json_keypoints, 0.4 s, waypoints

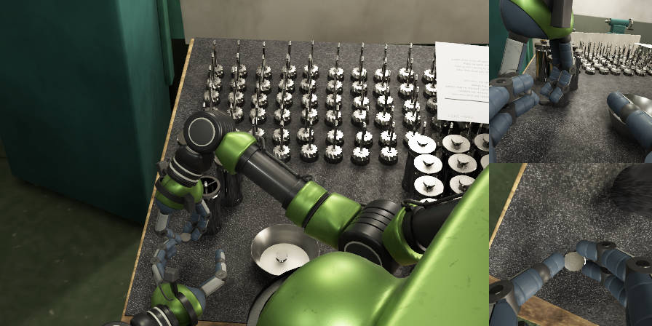R 667 -11 77, 0 0 -100, -11 -99 0, 13, tips 0 -14 145, 12 14 146, -12 18 147. L 587 20 119, 63 -78 -2, -78 -63 0, 72, tips 0 45 145, 12 -44 147, -12 -44 147. Camera -161 510 1157, 57 -46 -68, -64 -77 -1
{"right": {"points": [667.1, -12.0, 197.4, 669.1, 5.0, 77.5, 665.3, -28.0, 77.4], "thumb": [0.0, -14.3, 144.9], "index": [11.5, 14.0, 146.3], "middle": [-11.5, 18.0, 146.5]}, "left": {"points": [511.2, 113.4, 120.9, 550.8, -8.8, 118.8, 622.4, 49.0, 118.6], "thumb": [0.0, 45.1, 145.2], "index": [11.5, -43.9, 146.5], "middle": [-11.5, -44.1, 146.9]}}

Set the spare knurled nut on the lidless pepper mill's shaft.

{"right": {"points": [692.9, -61.1, 269.3, 691.7, -50.8, 149.4, 694.2, -70.6, 149.3], "thumb": [0.0, -8.3, 142.8], "index": [11.5, 8.9, 144.2], "middle": [-11.5, 12.9, 144.5]}, "left": {"points": [562.7, 68.9, 112.1, 602.1, -53.5, 110.0, 674.2, 4.8, 109.8], "thumb": [0.0, 45.8, 145.1], "index": [11.5, -44.8, 146.4], "middle": [-11.5, -43.9, 147.0]}}
